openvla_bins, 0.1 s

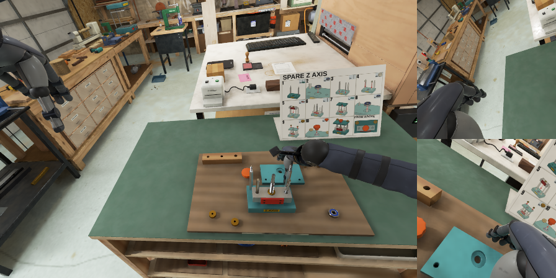R 283 113 738, -2 75 66, 9 -66 75, 96, tips 15 -9 124, 21 103 125, 4 104 126, -12 104 121, -27 99 105. L -265 -54 348, 13 75 64, 44 54 -72, 96, tips 15 12 123, 21 -106 124, 4 -106 125, -13 -107 122, -28 -104 102. Base. Camera 646, -13 -75 -64

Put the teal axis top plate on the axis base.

129 131 131 128 128 128 255 128 128 128 128 128 128 128 128 128 128 128 128 128 128 128 128 128 128 128 128 128 255 128 128 128 128 128 128 128 128 128 128 128 128 128 128 128 128 128 128
